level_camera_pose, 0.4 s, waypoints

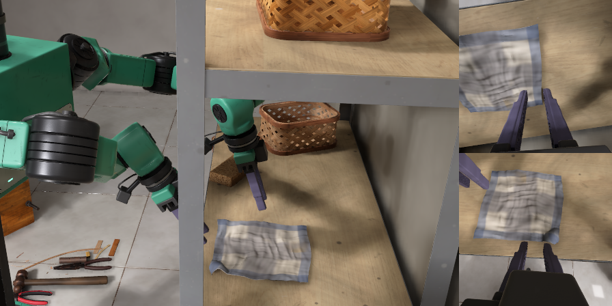R -38 665 983, 54 84 1, -8 6 -100, 26. L 86 654 1099, 31 95 3, 8 -5 100, 26. Camera 1312, 1 44 90, 100 -3 0
R490666496554584501492506400026 L521663525531595503508495600026

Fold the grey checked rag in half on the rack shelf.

R500671505548587509493514401025 L539671503524596512507486599026
